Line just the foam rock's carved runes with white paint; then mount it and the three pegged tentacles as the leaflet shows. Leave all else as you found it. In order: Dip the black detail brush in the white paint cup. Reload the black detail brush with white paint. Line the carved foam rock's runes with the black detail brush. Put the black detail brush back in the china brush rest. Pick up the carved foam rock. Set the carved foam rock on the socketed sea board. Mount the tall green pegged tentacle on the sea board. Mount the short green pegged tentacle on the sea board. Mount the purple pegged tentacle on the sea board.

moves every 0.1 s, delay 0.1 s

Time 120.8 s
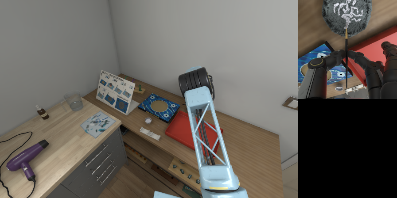C542 R585697453493600497538500407001t500485675i530595676m500509678r470595677e547578360

R500501499
R499500499
R498500498
R498499499
hold
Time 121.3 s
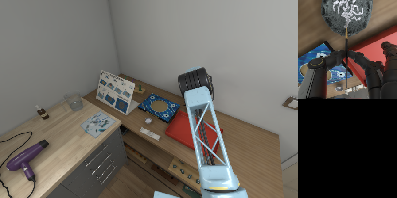C542 R585698453492600496538500407001t500485675i530595676m500509678r470595677e547578360

R501496501
R502494501
R502494501
hold
hold
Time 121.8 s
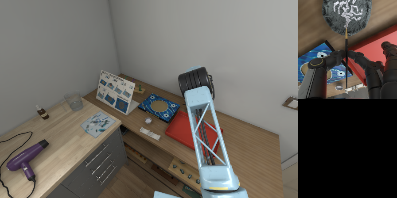C542 R585696453493600497538500407001t500485675i530595676m500509678r470595677e547577360

hold
R502498501
R503495505
R507493512
R511493519
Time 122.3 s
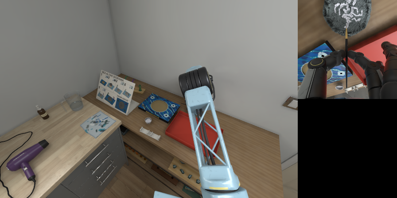C542 R585695454492600496538500407001t500485675i530595676m500509678r470595677e548578360

R514494523
R514494524
R511494520
R508496514
R504498507
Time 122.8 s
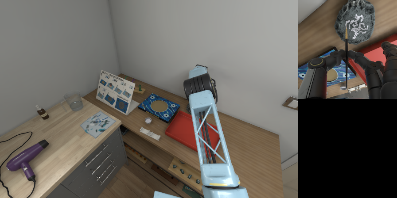C542 R591691464493600496538499407001t500485675i530595676m500509678r470595677e556588364

hold
hold
R500500500
R499499501
R492496501501498500500
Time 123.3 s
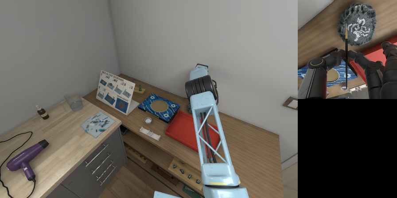C542 R592691466492600496538500407001t500485675i530595676m500509678r470595677e558590365

R483492501502495499500
R470491496502486497500e472483493
R461494491503478495500
R458498484504472494500
R460500478505470494500
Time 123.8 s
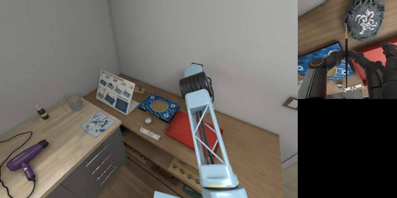C542 R582688465496600499554501416001t500485675i530595676m500509678r470595677e548583362

R462502474505469495500
R463504473506469495500
R465504472506469496500m500481490
R465504470507469497500
R466505470507469498500
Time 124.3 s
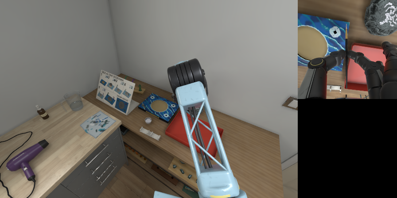C542 R562689453504599509590501457001t500485675i530595676m500509678r470595677e533563350

R467506469507470499500
R469507469507470500500
R470507469507469500500
R470507468507469501500
R471508468507470503500
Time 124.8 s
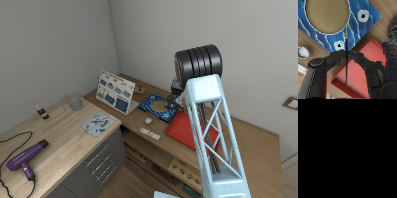C542 R545693438497597523599500512000t500485675i530595676m500508678r470595677e536546338

R474508469506471504500
R477507472505473504500e544492495
R477508473505474505500e540496498
R478508472504474505500e540500500
R479509471504475506500e541503502
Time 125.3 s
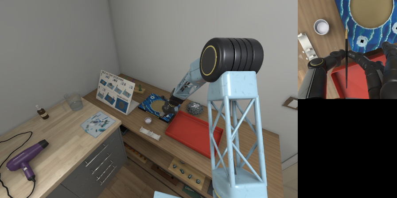C542 R532696424482594529584499555000t500485675i530595676m500508678r470595677e554540333

R477511467503478506500e542506503
R474514461502483505500
R473516455501491503500
R475517455500497502500
R481515462
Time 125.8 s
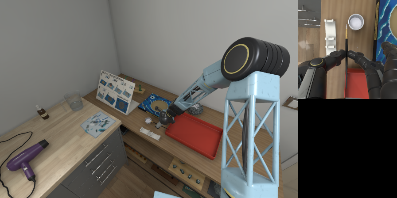C542 R519702407466591525557500582000t500485675i530595676m500508678r470595677e571542334

R489511474
R496506487
R499502496
hold
hold
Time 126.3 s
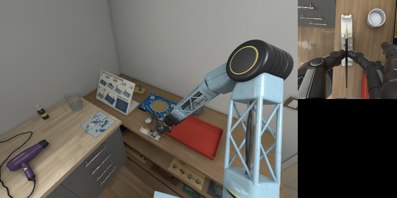C542 R512708393465590525557500582000t500485675i530595676m500508678r470595677e576544335

R500504500501500499500
R500509500503500498500
R500513501505500497500
R501515501505500497500
R501514501
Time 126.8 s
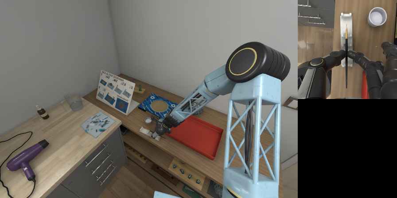C542 R512711393467590527557496582000t500485675i530595676m500508678r470595677e578547337

R500510501502500499500
R500507500
R500504499
R501502500
hold
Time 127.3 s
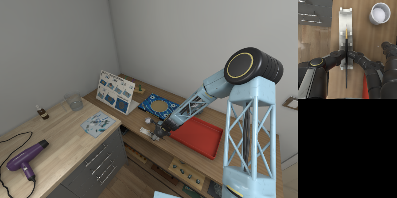C542 R512716393468590530556492582000t500485675i530595676m500508678r470595677e580552341

hold
R500500500
Rt500509496m500485493
Rt500503499m500495498
Rt500499500m500501500
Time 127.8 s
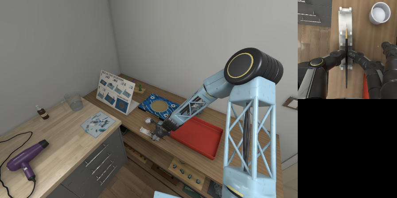C542 R512716393468590530556492582000t500485675i530595676m500508678r470595677e580552341

hold
Rt500499500
R500500500t500499500m500500499
Rt500497500m500502500
Rt500493500i500510495m500509500r500510495
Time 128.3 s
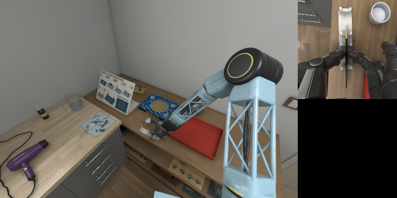C542 R512716393468590530556492582004t500483676i530595676m500511678r470595677e580552341

Rt500492500i500517491m500509500r500517491
Ri500519489m500506500r500521487
Rt500497500i500516489r500519487
Rt500501500i500512491
Rt500503500i500510492r500508493
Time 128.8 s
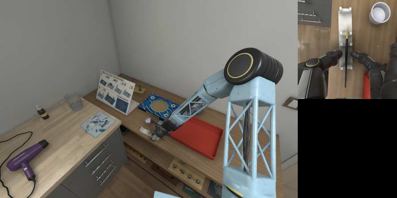C542 R512716393468590530556492582020t500475676i530612667m500519678r470613667e580552341

Rr500504496
Ri500503497r500503497
R500499500r500505496
R500495500499500500500t500501500
R501488501498500501500i500504496
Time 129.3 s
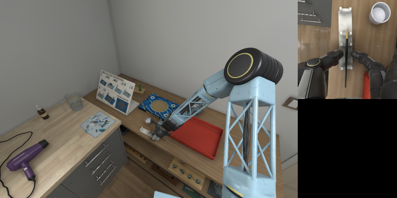C542 R512716393468590530556492582018t500478676i530622659m500519678r470621660e580552341

R504476503496500502500r500501499
R510466508494500504500
R522464517494503502500
R534469525496507499500
R541477532496513497500
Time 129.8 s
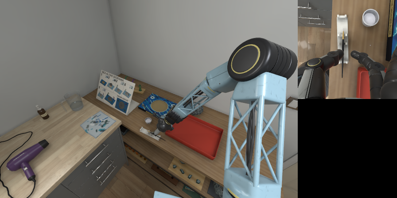C542 R517704396466591525558500582017t500478676i530622659m500519678r470625657e574541332

R545484535495518495500i500504496e466488491
R546488536494520494500e462495498
R547491536494521494500e461501503
R547493537494521494500i500503497
R548496537494521494500
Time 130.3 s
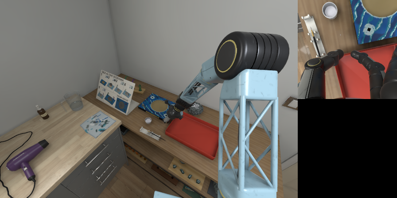C542 R540695413479595524579502561017t500478676i530622659m500519678r470625657e559536329

R548497537494521495500
R548498537493522495500i500503497
R549499537493521496500
R548500538493521496500
R549501538493521497500
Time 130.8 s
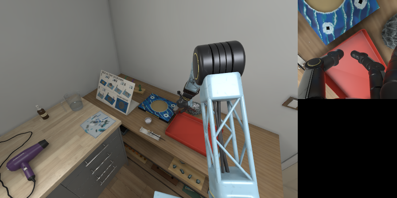C542 R565693432493598517596502528017t500478676i530621660m500519678r470625657e547545339

R548502537493521498500i500503497
R549503537493520499500
R549503537493520499500
R547503536494517500500i500503497
R544504534496513500500
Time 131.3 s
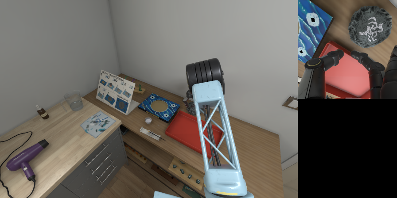C542 R590694450500600505600501490017t500478676i530619662m500519678r470625657e551567355

R538504528498508500500i500503497
R530503521i500503497
R517502512501501500500i500503497
R507501505i500503497
Ri500504496
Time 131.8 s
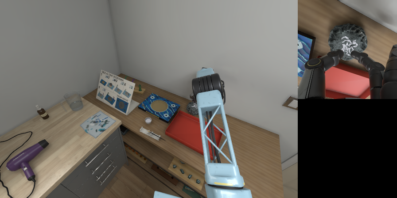C542 R607696463500600500597500477017t500478676i530617664m500519678r470625657e564587363

hold
R500500500500500500500i500511490
Rt500490503i500511491m500511503
Rt500459505m500537504r500498501
Rt500430497i500503496m500568497r500496502
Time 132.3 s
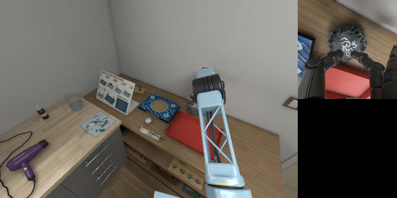C542 R607696463500600500597500477020t500477676i530620661m500521678r470625657e564587363

Rt500418483i500496502m500583483r500496502
Rt500440480i500496502m500560482r500497501
Rt500461479i500496501m500532485
Rt500480486m500516489r500499500
Ri500499500m500509494
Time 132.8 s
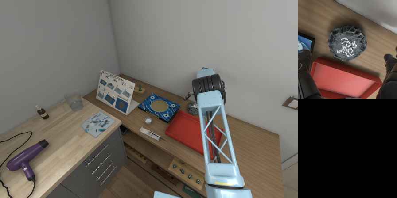C542 R607696463500600500597500477152t500395667i530620660m500607668r470619660e564587363

hold
hold
hold
R500507500t500501502i500499501m500499501r500499501
R500515500t500506505i500494503m500494503r500495503
